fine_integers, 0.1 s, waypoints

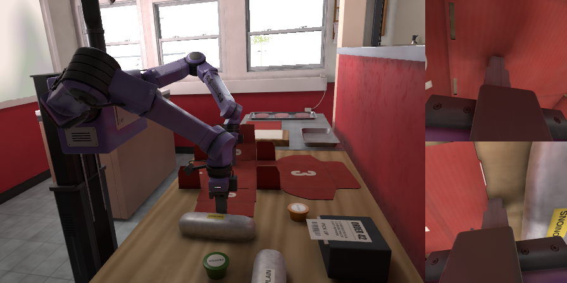R 488 -257 832, 0 0 -100, 2 -100 0, 0. L 479 138 835, 1 -26 -97, 3 -97 26, 0. Base. Camera 605 -975 1264, -17 94 -29, 99 16 -6
48828,-25655,83207,-31394,-384,-61,0,47895,13811,83546,28827,469,106,0,0,0,0

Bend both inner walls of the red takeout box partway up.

48944,-25188,84194,-31347,-461,-10,2,47991,13844,83001,28813,489,24,31,1,0,8
